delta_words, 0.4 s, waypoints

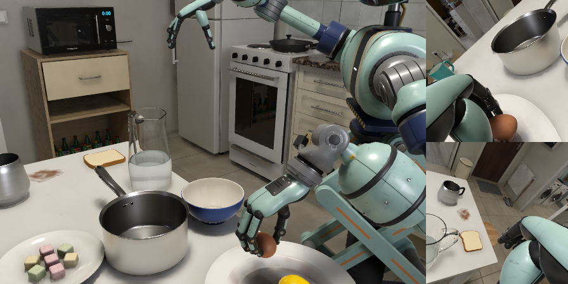R -60 134 1092, 0 100 0, -99 0 14, 96, tips 15 -12 123, 21 106 124, 4 106 125, -13 107 122. L 94 422 580, -1 100 0, 94 1 33, 35, tips 15 -21 124, 21 -71 125, 4 -72 125, -12 -66 122. Camera 500, 0 37 93, 100 0 0

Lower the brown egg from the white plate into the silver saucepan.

L left 46 up 72 away 16 tipaway 0 close 15t500493498i500504499m500503499r500500500
